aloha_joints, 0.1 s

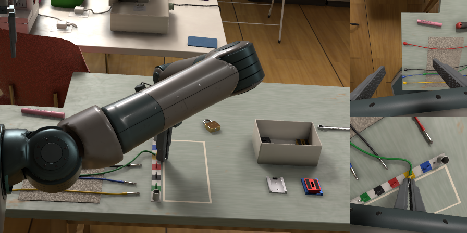R joints -49 115 22 102 102 -58 -22, 519 -539 737, 0 1 -100, 71 -70 0, 5. L joints 109 2 -91 65 108 -98 64, 653 -65 1007, 0 0 -100, 0 -100 0, 128. Torso joints 553. Camera -817 -268 1725, 83 -18 -53, -17 -98 7
[1.910, 0.035, -1.582, 1.129, 1.878, -1.714, 1.117, 1.00, -0.860, 2.004, 0.388, 1.772, 1.775, -1.012, -0.385, 0.04, 0.553]

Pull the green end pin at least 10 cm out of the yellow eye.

[1.910, 0.035, -1.582, 1.130, 1.878, -1.714, 1.117, 1.00, -0.858, 2.001, 0.386, 1.773, 1.773, -1.013, -0.387, 0.00, 0.553]
